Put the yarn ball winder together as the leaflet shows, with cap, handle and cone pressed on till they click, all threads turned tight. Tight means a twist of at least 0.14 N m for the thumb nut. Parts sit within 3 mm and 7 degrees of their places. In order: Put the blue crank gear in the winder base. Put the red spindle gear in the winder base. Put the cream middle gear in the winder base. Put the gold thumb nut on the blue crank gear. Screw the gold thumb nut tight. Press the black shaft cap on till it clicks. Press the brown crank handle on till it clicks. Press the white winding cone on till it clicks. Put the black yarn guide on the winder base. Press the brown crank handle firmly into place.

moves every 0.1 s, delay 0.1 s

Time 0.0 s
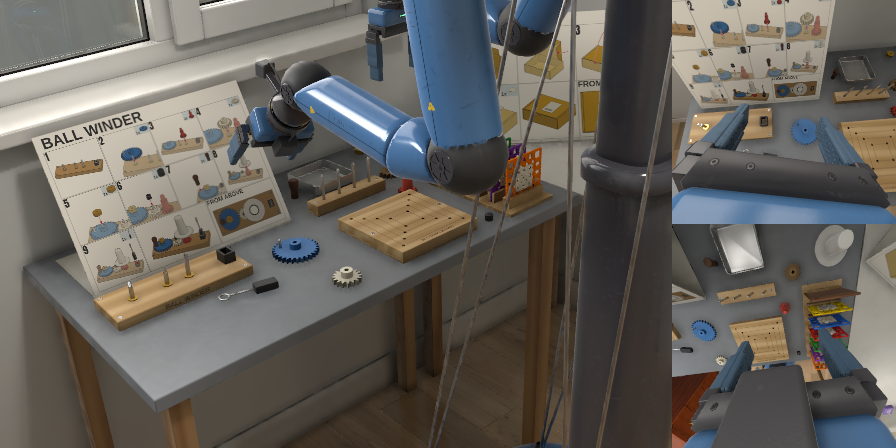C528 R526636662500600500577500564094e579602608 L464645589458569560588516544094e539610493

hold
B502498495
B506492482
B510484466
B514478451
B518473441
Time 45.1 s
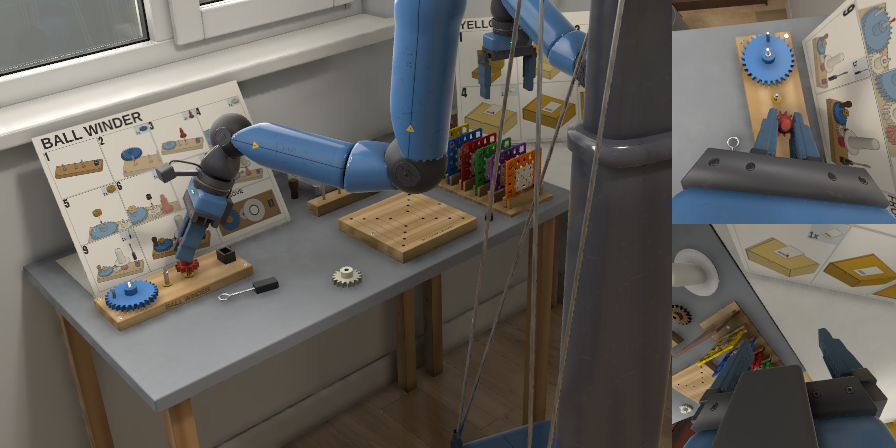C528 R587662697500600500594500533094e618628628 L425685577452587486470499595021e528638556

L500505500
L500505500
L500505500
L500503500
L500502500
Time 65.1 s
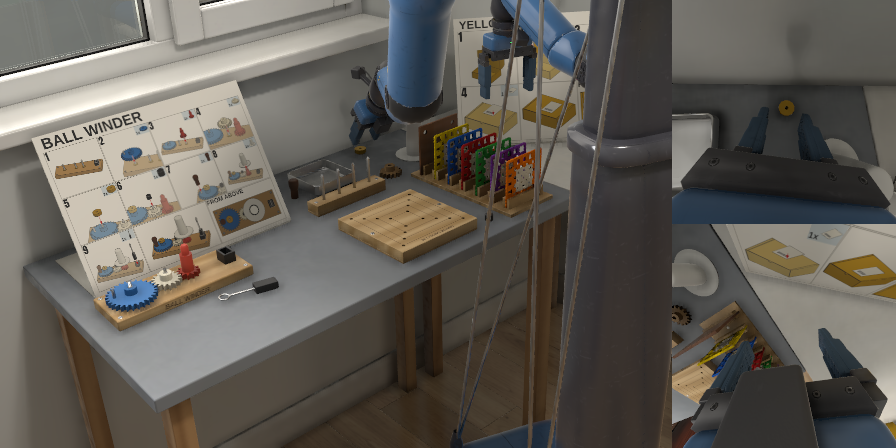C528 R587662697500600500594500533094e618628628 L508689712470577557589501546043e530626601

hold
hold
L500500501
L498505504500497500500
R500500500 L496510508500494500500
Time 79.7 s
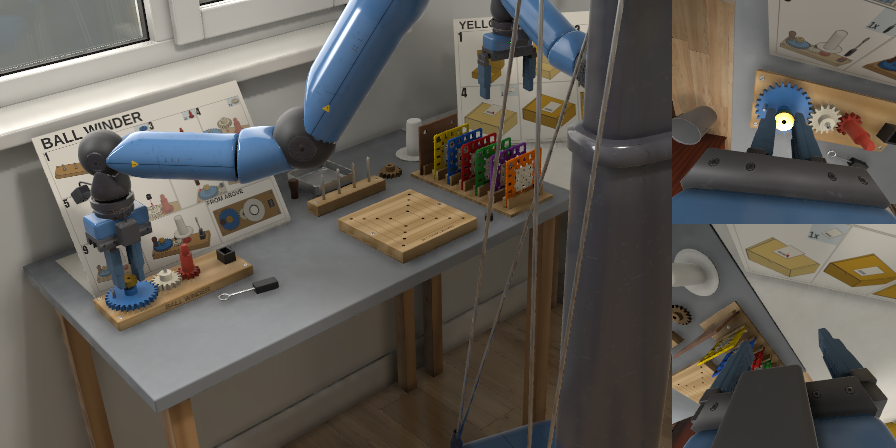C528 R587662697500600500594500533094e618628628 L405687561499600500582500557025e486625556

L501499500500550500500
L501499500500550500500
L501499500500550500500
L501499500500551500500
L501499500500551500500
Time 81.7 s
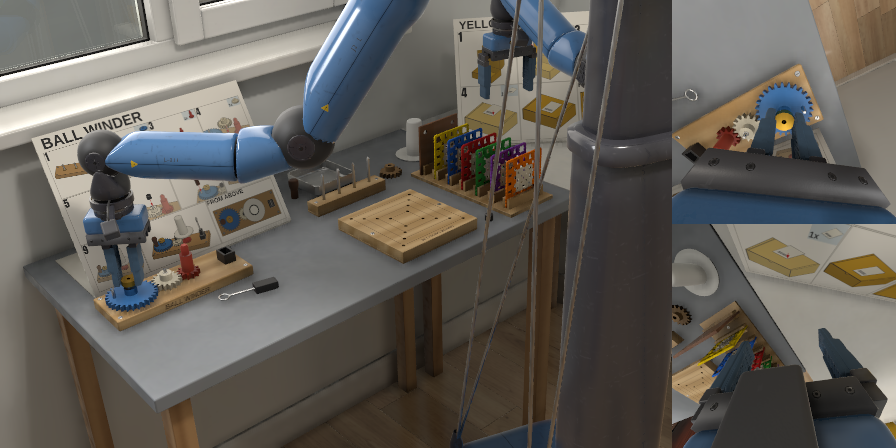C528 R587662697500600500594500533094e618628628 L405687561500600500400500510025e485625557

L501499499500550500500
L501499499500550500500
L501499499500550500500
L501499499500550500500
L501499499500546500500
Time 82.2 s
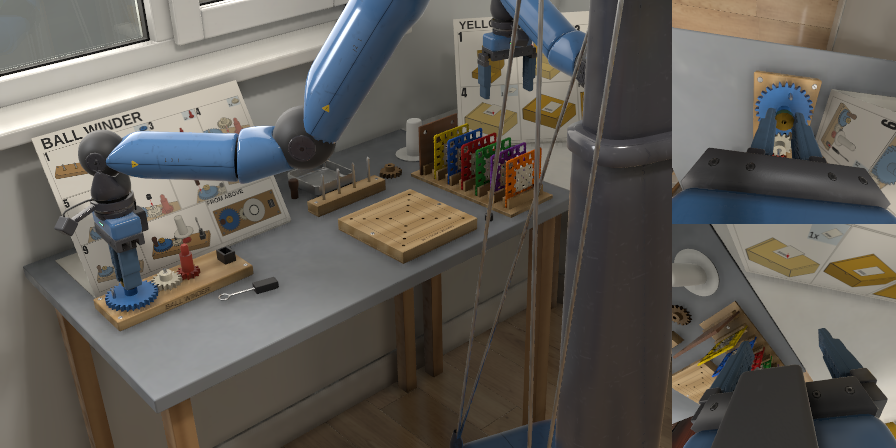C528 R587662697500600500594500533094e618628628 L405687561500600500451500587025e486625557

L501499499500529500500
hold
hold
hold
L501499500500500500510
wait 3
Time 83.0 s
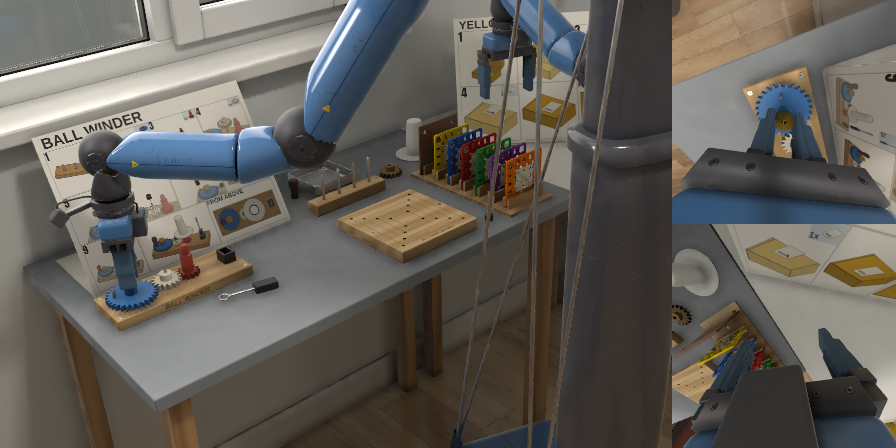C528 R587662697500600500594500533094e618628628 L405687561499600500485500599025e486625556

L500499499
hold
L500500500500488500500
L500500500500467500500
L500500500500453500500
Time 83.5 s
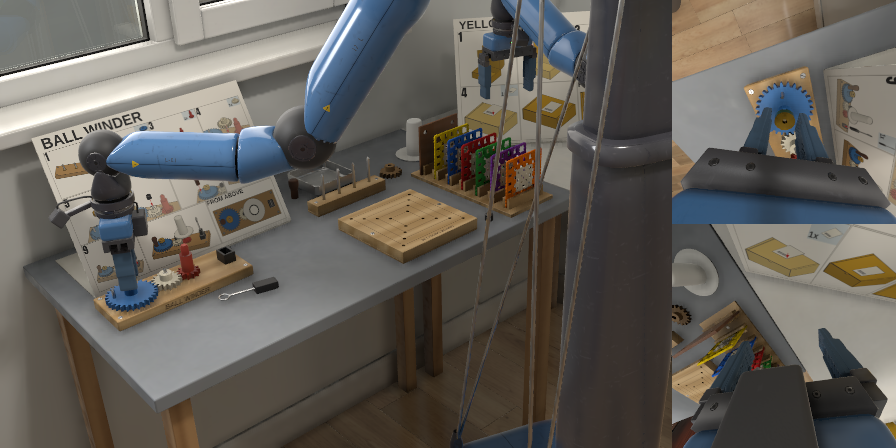C528 R587662697500600500594500533094e618628628 L406687561499600500477500597035e486625556

L500500500500449500500
L500499500500449500500
L500499500501449500500
L500500500501449500500
L500500500500449500500
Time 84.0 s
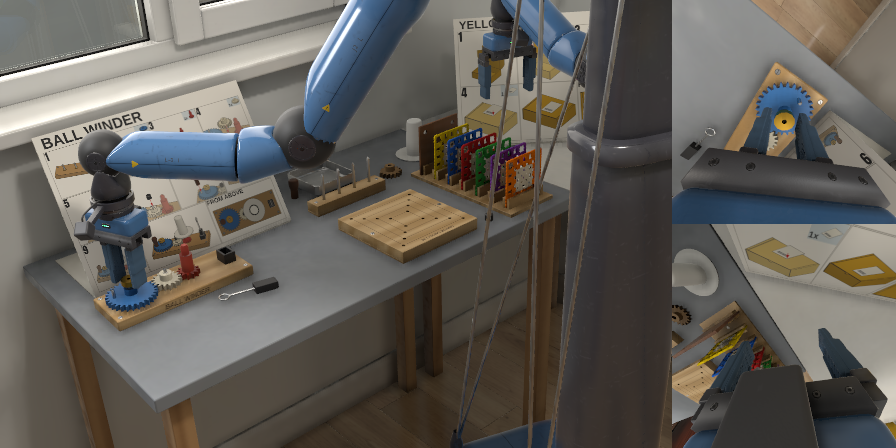C528 R587662697500600500594500533094e618628628 L406687561500600500408500539035e486625556

L500500500500449500500
L500500500500449500500
L500499500500449500500
L500499500500449500500
L500500500501449500500
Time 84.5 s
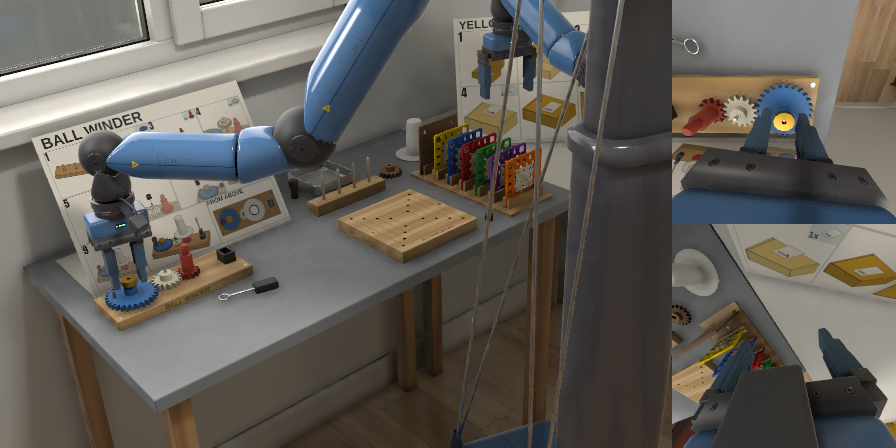C528 R587662697500600500594500533094e618628628 L405687561499600500417499445035e486625556

L500500500501449500500
L501500499500449500500
L501499499500449500500
L500499500500449500500
L500500500500449500500
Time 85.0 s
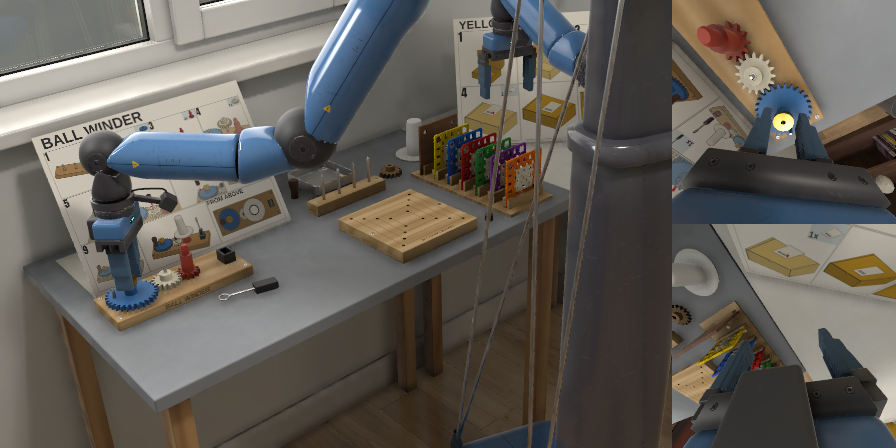C528 R587662697500600500594500533094e618628628 L406687561499600500500500400035e486625556

L500500500501449500500
L500500500501449500500
L500500500500449500500
L500499500500449500500
L500499500500449500500
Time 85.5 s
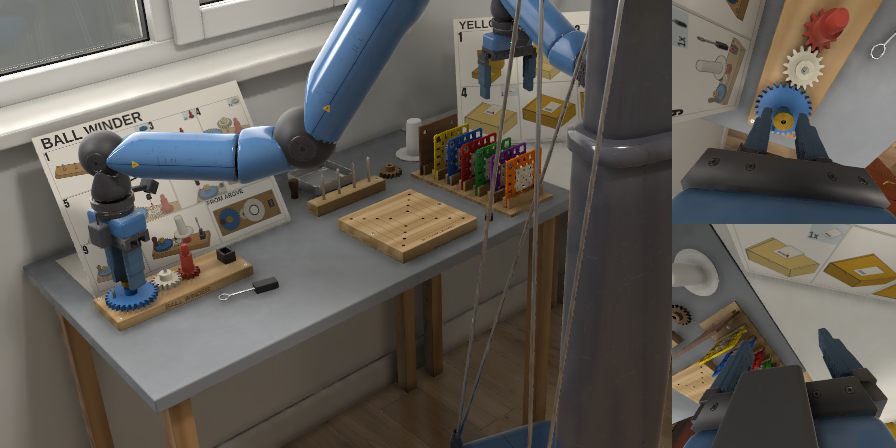C528 R587662697500600500594500533094e618628628 L406687561499600500583500444035e486625556

L500500500500449500500
L500500500500461500500
L500499500500481500500
hold
hold
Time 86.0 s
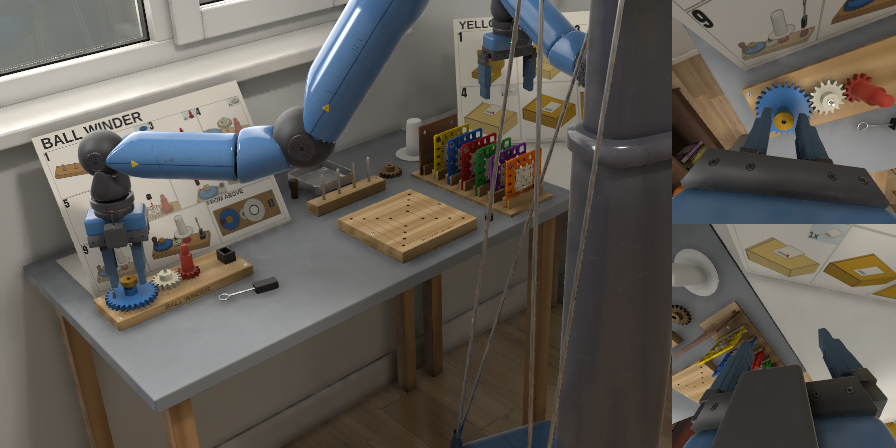C528 R587662697500600500594500533094e618628628 L405687561500600500599500516035e485625557

L500500500500501500465
hold
hold
hold
hold
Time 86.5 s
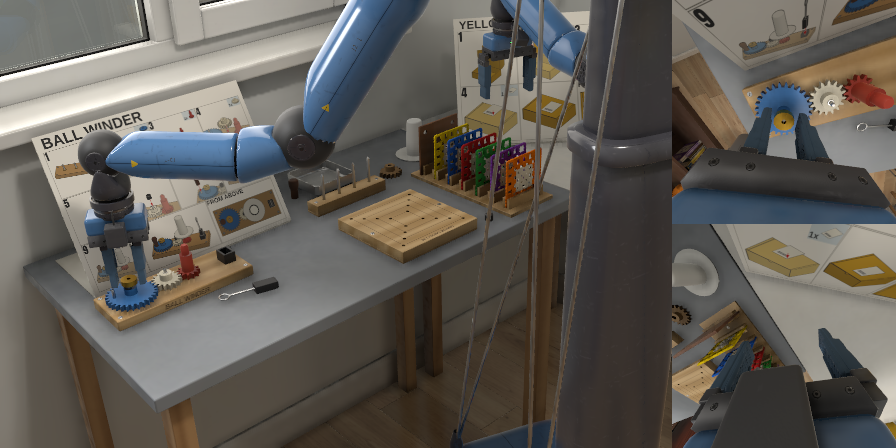C528 R587662697500600500594500533094e618628628 L405687561500600500599500516035e485625557

hold
L501500499500503500500
L501500499500522500500
L501500500500541500500
L501500500500549500500
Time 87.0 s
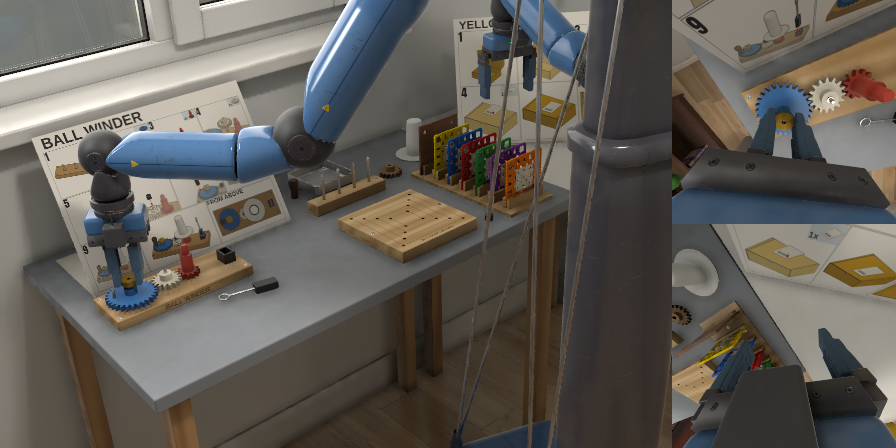C528 R587662697500600500594500533094e618628628 L405687561500600500600500501025e486625557

L501500500500551500500
L501500500500551500500
L501500500500552500500
L501500499500552500500
L501500499500551499500
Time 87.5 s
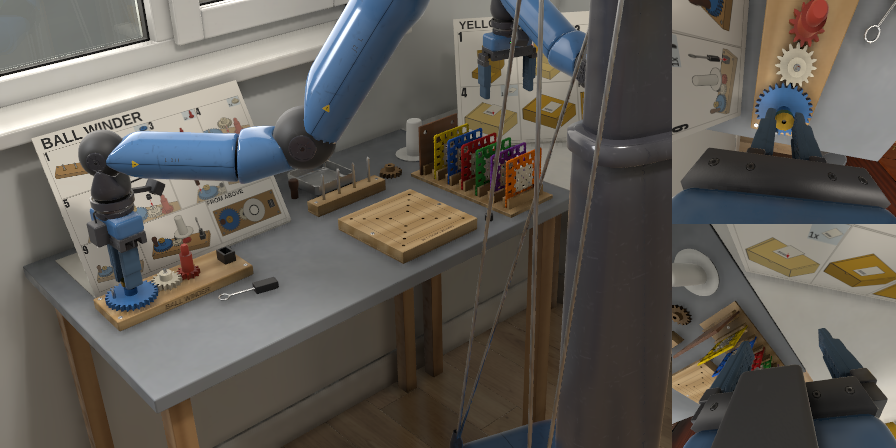C528 R587662697500600500594500533094e618628628 L405687561499600500558500418025e486625556

L501500500500551499500
L501500500500551500500
L501500500500551500500
L501500499500551500500
L501500499499551500500
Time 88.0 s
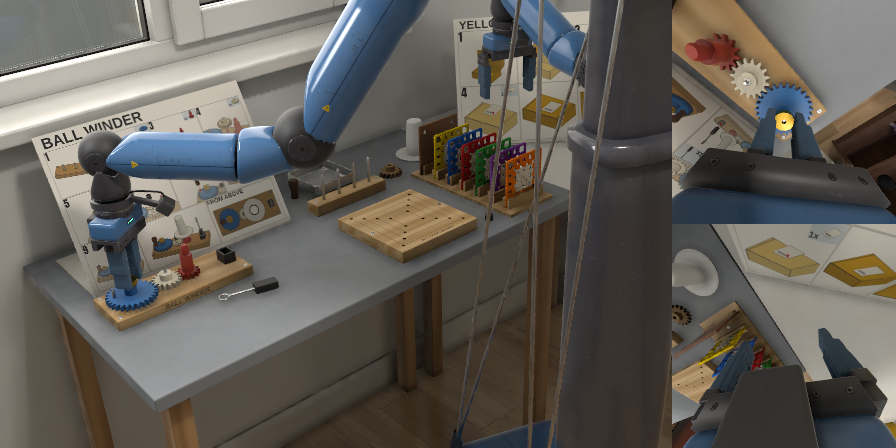C528 R587662697500600500594500533094e618628628 L405687561500600500464500407025e486625556

L501500499499551499500
L501500500500551499500
L501500500500551500500
L501500499500552500500
L501500499499551500500
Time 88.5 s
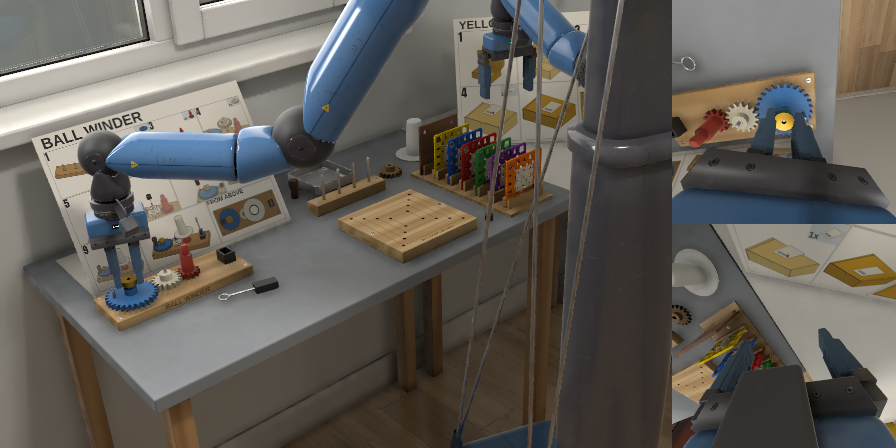C528 R587662697500600500594500533094e618628628 L405687561500600500402500478025e485625556

L501500499499551500500
L501500499500552499500
L501500499500551499500
L501500499500551500500
L501500499499552500500
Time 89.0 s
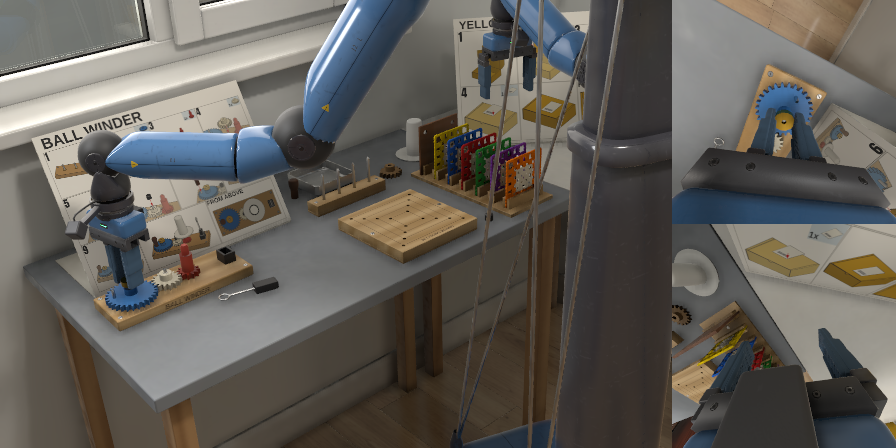C528 R587662697500600500594500533094e618628628 L405687561500600500428500569025e485625557

L501500499499548500500
L501500499500529500500
hold
hold
hold
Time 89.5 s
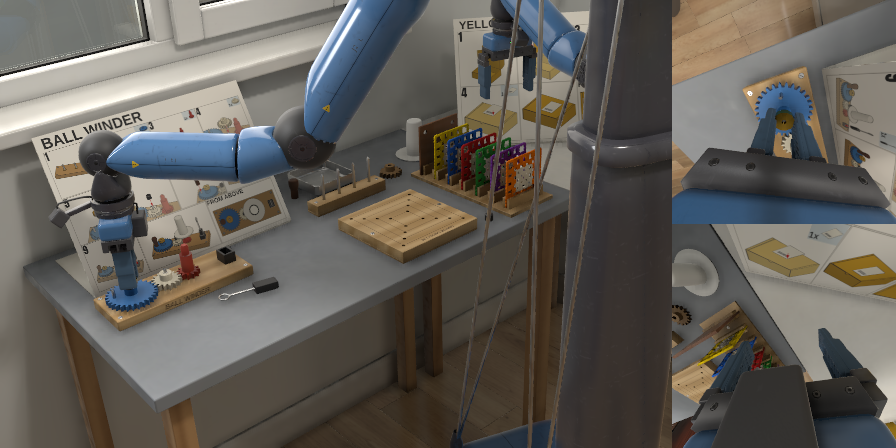C528 R587662697500600500594500533094e618628628 L405687561499600500485500599025e486625556

L501500499500500499510
hold
hold
hold
L500499500
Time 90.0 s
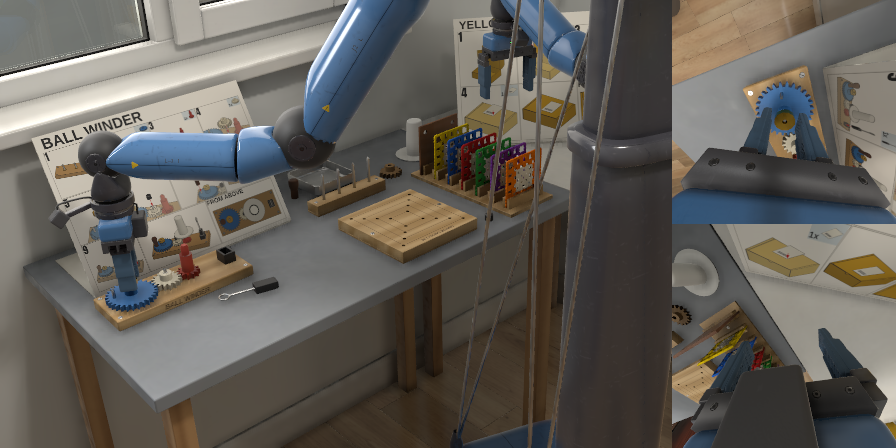C528 R587662697500600500594500533094e618628628 L406687560500600500485500599035e486625556

hold
L499499500500488500500
L500499500500467501500
L500500500500454501500
L500500500500450500500
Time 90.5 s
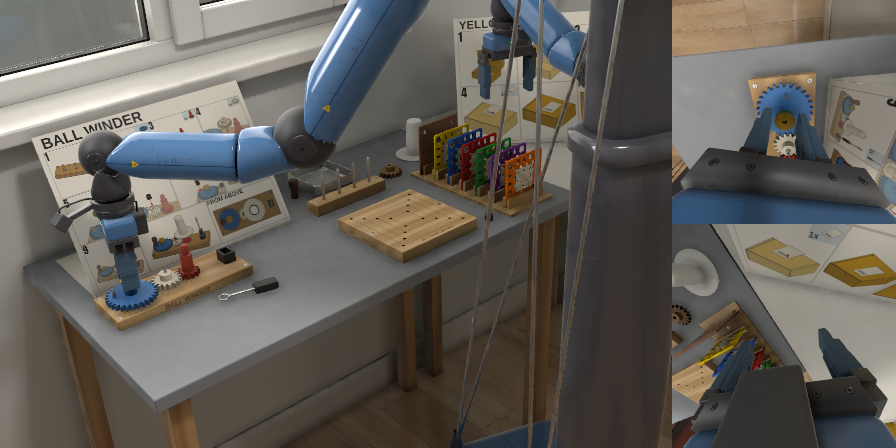C528 R587662697500600500594500533094e618628628 L406687561499600500454500589035e486625556

L500499500500449500500
L500500500500449500500
L500500500501449500500
L500499500501449500500
L500500500500449500500
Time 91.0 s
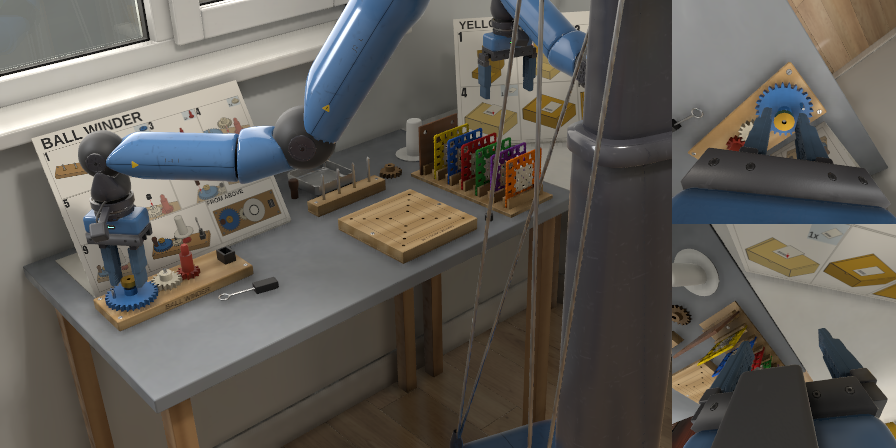C528 R587662697500600500594500533094e618628628 L405687561499600500401499511035e486625556

L500500500500449500500
L500499500500449500500
L500500500500449500500
L500500500501449500500
L500500500501449501500
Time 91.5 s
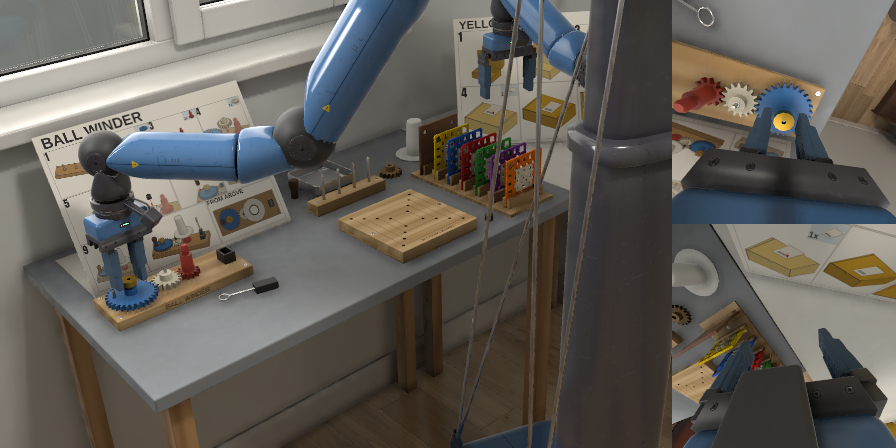C528 R587662697500600500594500533094e618628628 L405687561499600500435500424035e486625556

L500500500500448500500
L501499500500449500500
L500499500500449500500
L500500500501449500500
L500500499501449500500
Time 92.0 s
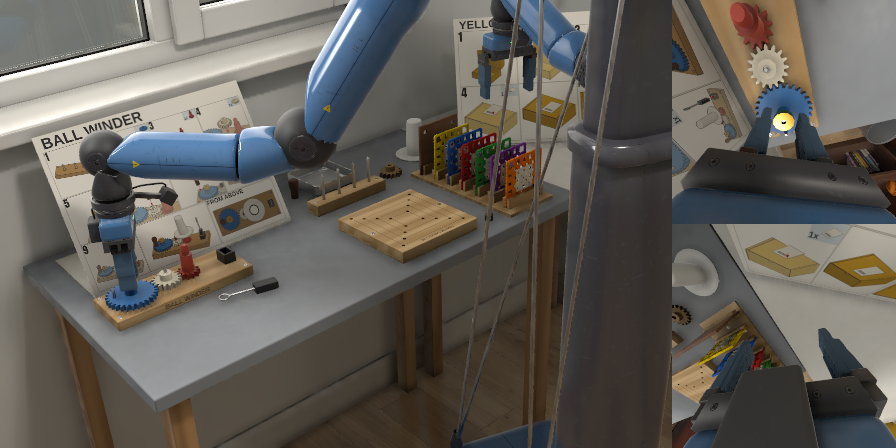C528 R587662697500600500594500533094e618628628 L405687561499600500528500404035e486625557

L500500499500449500500
L500499500500449500500
L500499500500449501500
L501500500500449501500
L501500500500449500500
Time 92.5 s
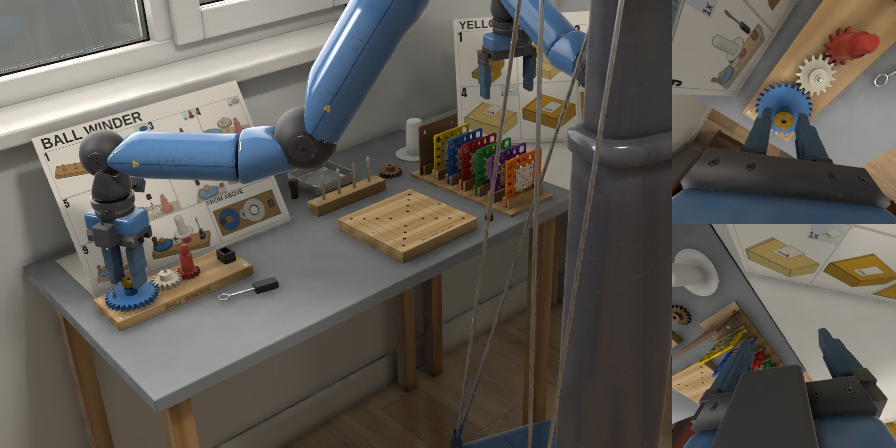C528 R587662697500600500594500533094e618628628 L405687561499600499595501470035e486625557

L500500500500461500500
L500500500500481500500
hold
hold
L500499500500500500465
hold
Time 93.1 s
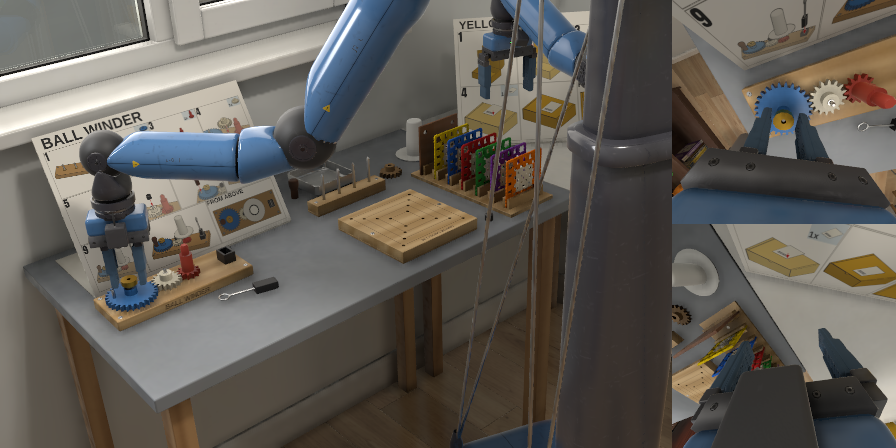C528 R587662697500600500594500533094e618628628 L406687561499600499599501515035e486625557

hold
hold
L500500500500504500500
L500500500500522500500
L500500500500541500500
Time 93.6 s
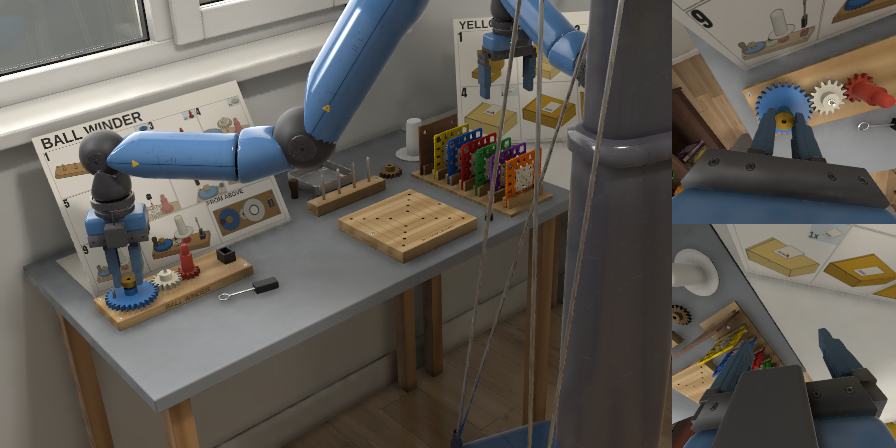C528 R587662697500600500594500533094e618628628 L405687561499600499599501513025e486625557

L501500500500549499500
L501500500500551499500
L501500500500552499500
L501500500500552499500
L501500500499551499500
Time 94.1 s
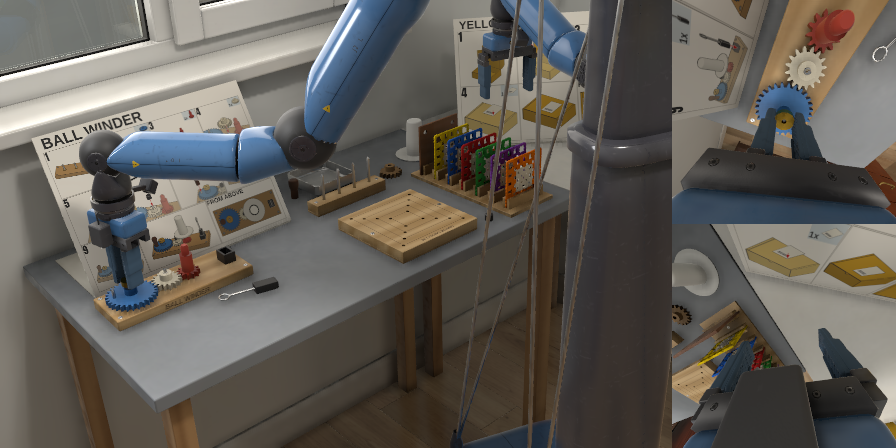C528 R587662697500600500594500533094e618628628 L405687561499600500572501431025e486625557

L501500499499551499500
L501500499499551499500
L501500499499551499500
L501500499499551499500
L501500499498551499500
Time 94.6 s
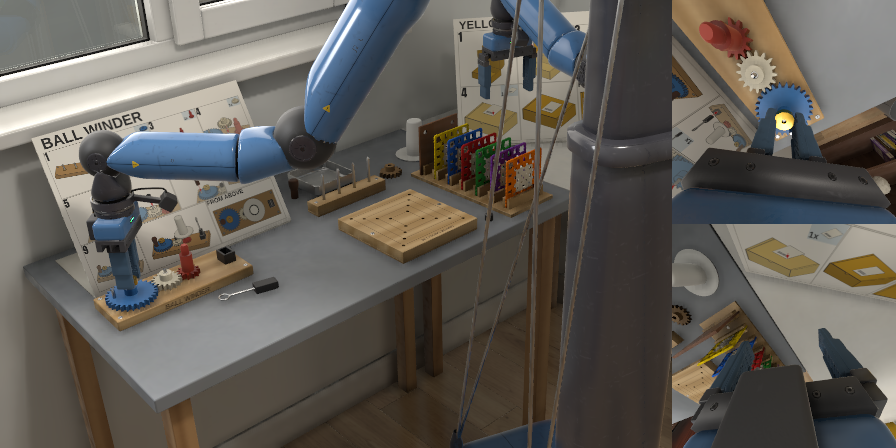C528 R587662697500600500594500533094e618628628 L405687561499600500483500402025e486625556

L501500499498551499500
L501500499499551499500
L501500499499551499500
L501500499499551499500
L501500499499551499500
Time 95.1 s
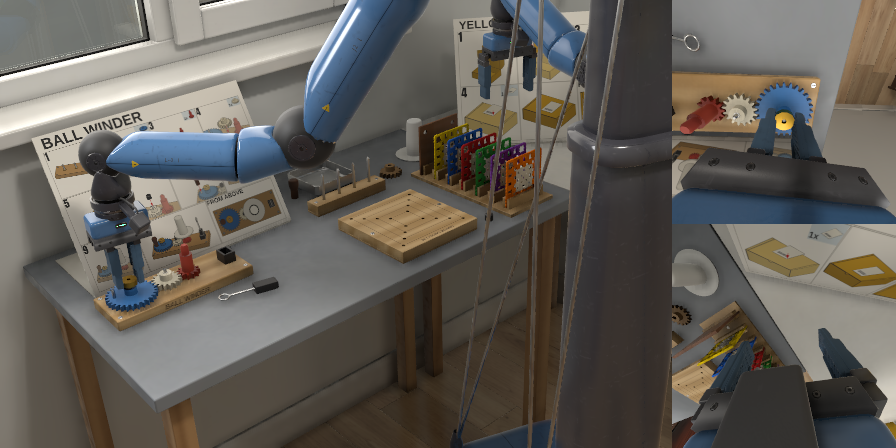C528 R587662697500600500594500533094e618628628 L405687561499600499409499459025e486625557

L501500499499551499500
L501500499499551500500
L501500499499551500500
L500500499499551499500
L500500499499551499500
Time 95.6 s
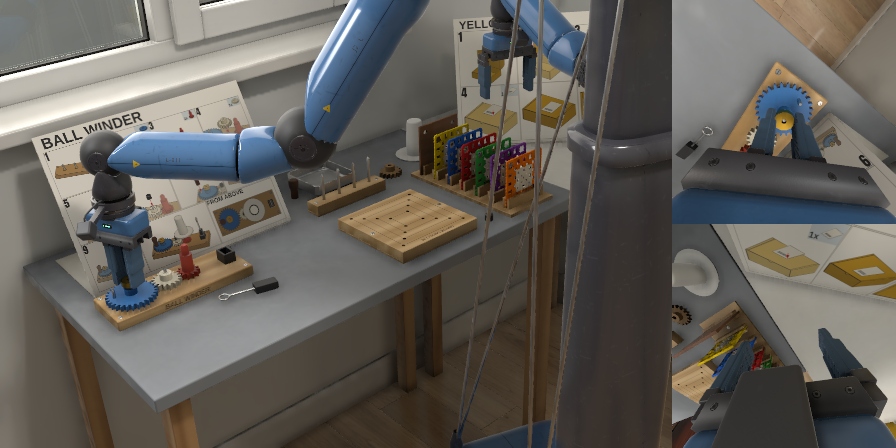C528 R587662697500600500594500533094e618628628 L405687561499600499416500554025e486625557

L500500499499551499500
L500500499499548499500
L500500499499530500500
L500500499499510500500
hold
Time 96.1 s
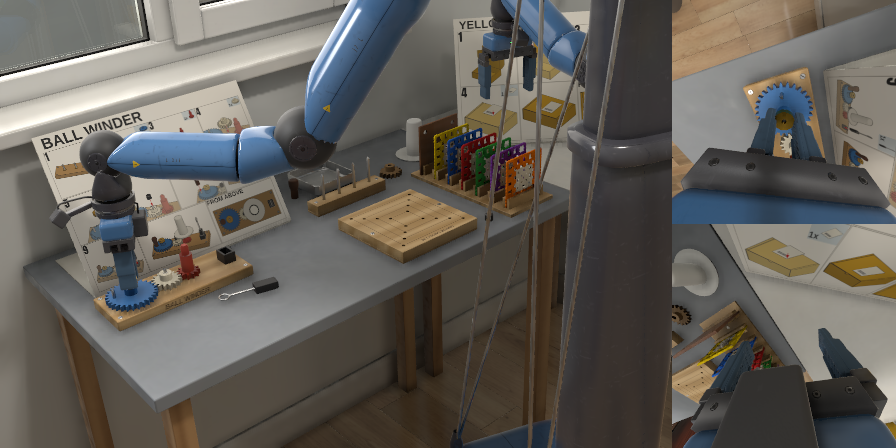C528 R587662697500600500594500533094e618628628 L406687561499600499484500599025e486625557

hold
L500500499499500500510
hold
hold
hold
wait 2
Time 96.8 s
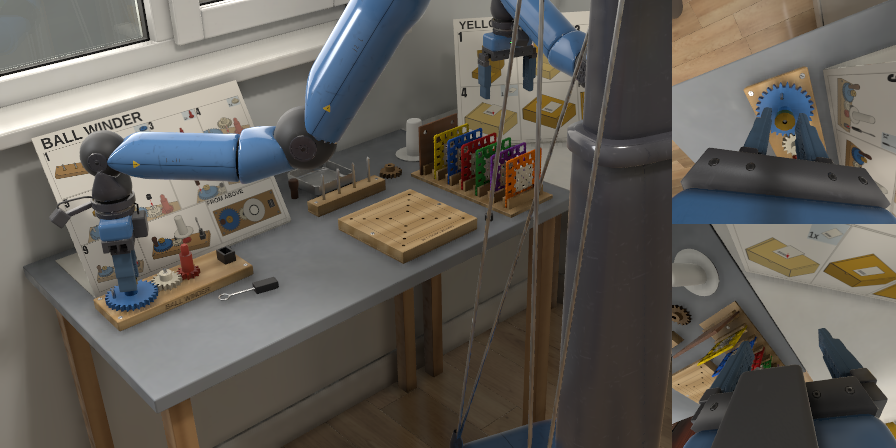C528 R587662697500600500594500533094e618628628 L405687560499600499485501599035e486625557

L500499500500488500500
L500499500500467500500
L500500500500454500500
L501500500501450501500
L501500500501449501500
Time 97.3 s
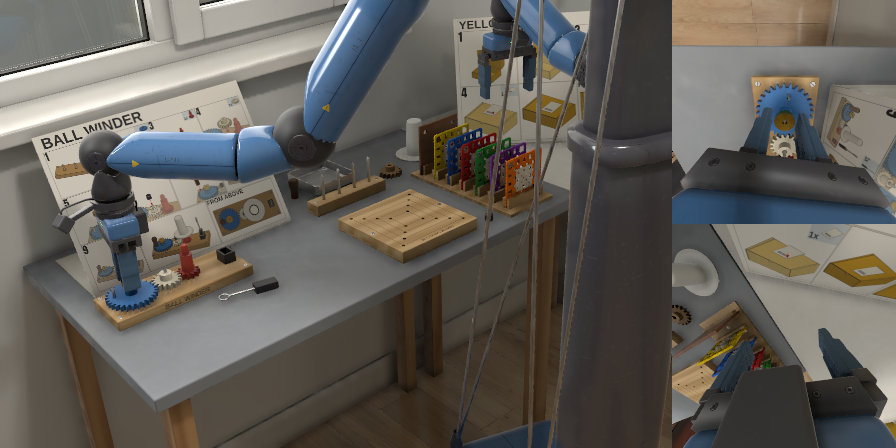C528 R587662697500600500594500533094e618628628 L405687560500600498445501584035e485625557

L500500500500449500500
L500499500500449500500
L500499500501449500500
L500500500501449500500
L500500500500449500500
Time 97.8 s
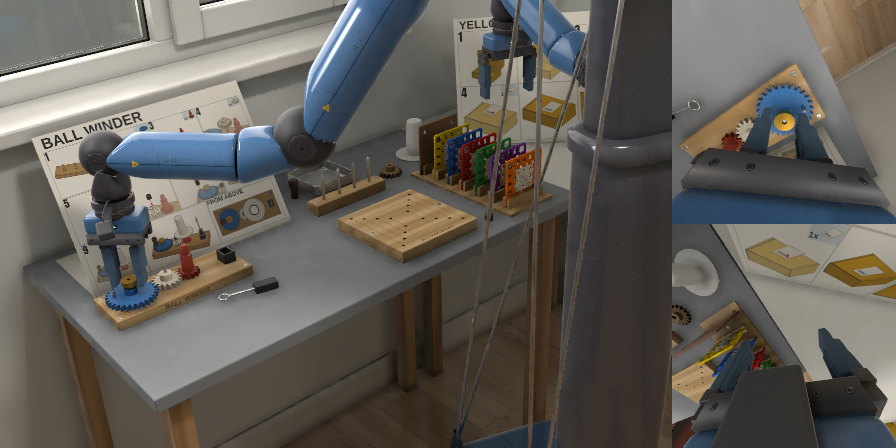C528 R587662697500600500594500533094e618628628 L406687561500600499400500501035e486625557

L500500500500449501500
L500499500500449501500
L500499500501449500500
L500500500501449500500
L500500500501449500500
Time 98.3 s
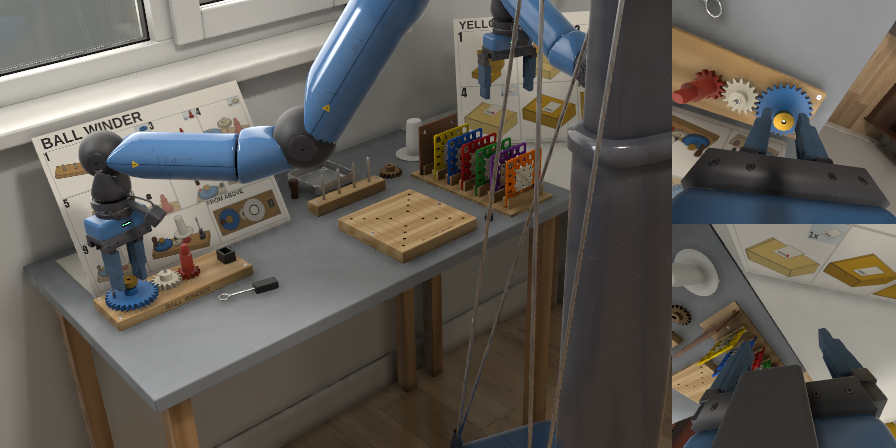C528 R587662697500600500594500533094e618628628 L405687561500600500443500418035e486625556

L500500500501449500500
L500500500500449501500
L501500500500449501500
L501499500501449500500
L500499500501449500500
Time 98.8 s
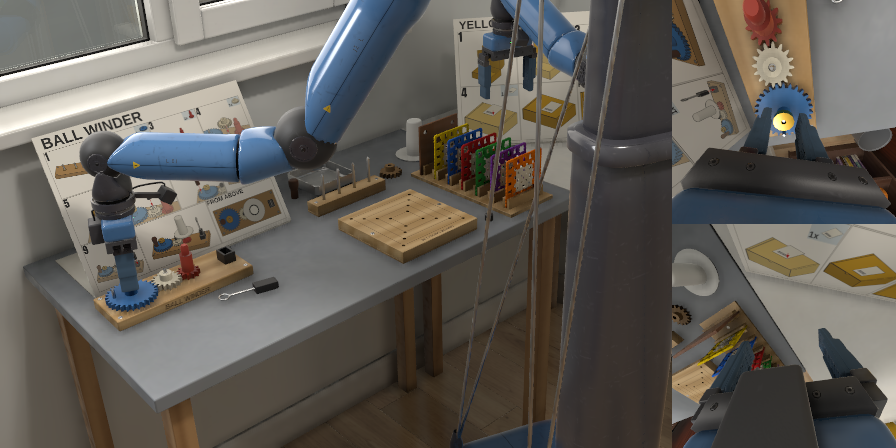C528 R587662697500600500594500533094e618628628 L406687561499600500537500407035e486626556

L499500500500449500500
L500500500500449500500
L500500500501449501500
L500500500501448501500
L500499499500460500500
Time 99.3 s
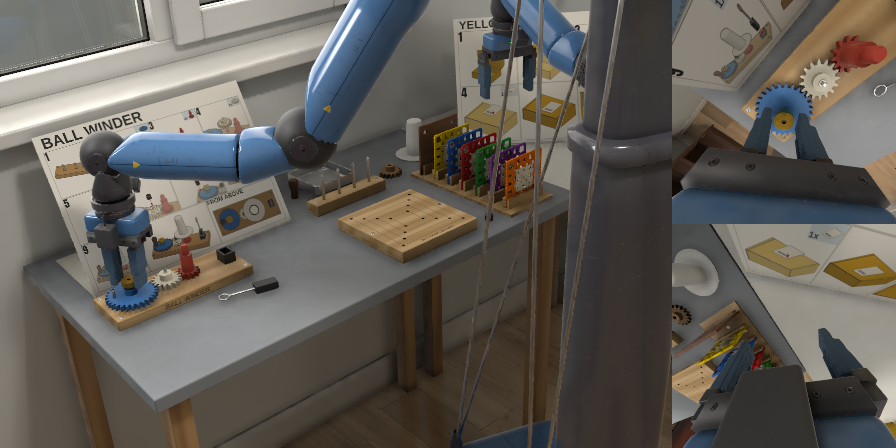C528 R587662697500600500594500533094e618628628 L405687561498600500598502479035e486626556

L500499499500482500500
hold
hold
L500500500500500500500
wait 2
L501499500500500500465
hold
